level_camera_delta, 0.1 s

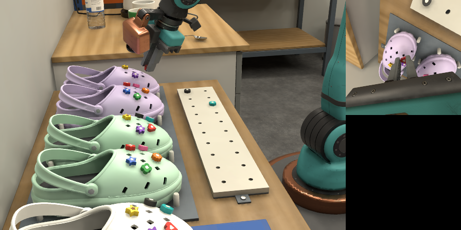R -74 344 1077, -41 89 19, 59 42 -68, 14. Camera 446, -1 41 91, 100 3 0

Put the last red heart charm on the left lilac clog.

R497503503501500501486
